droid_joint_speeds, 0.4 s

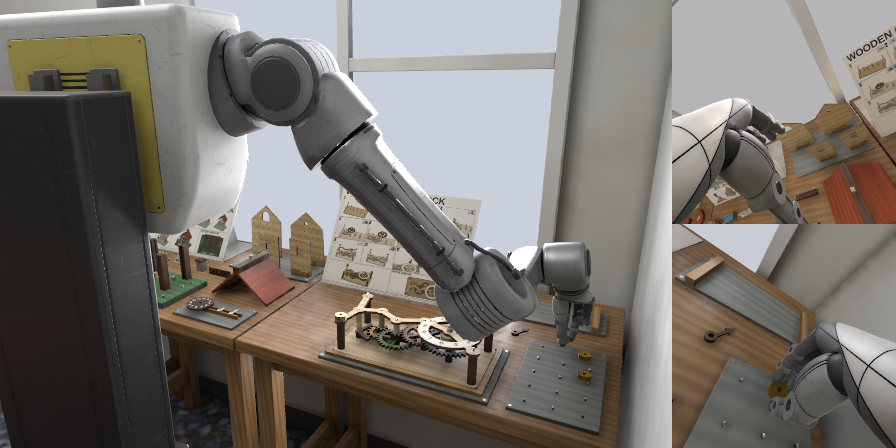R joints 2 41 1 77 32 -47 16, 535 -649 46, 0 -1 -100, 94 -35 0, 16, tips 16 33 134, 26 66 136, 7 65 135, -11 43 65. L joints 80 66 -88 123 47 -65 88, 649 201 370, 0 0 -100, -100 0 0, 104, tips 9 10 133, 25 -112 135, 6 -113 135, -11 -113 131. Torso joints 911. Base. Camera -565 -525 607, 90 32 -29, 33 -94 -2

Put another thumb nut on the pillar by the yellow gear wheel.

[-0.14, 0.20, 0.03, 0.60, 0.22, -0.33, -0.05, 0.99, 0.001, 0.010, -0.004, -0.001, -0.005, -0.002, 0.000, -0.003, 0.000, 0.000, 0.003, -0.006, 0.00, 0.00, 0.00, 0.00, 0.00, 0.00, 0.00, 0.00, 0.000, 0.000, 0.000, 0.000, 0.000, 0.000, 0.000, 0.000, 0.000, 0.000, 0.000, 0.000, 0.000, 0.000, 0.000, 0.000]
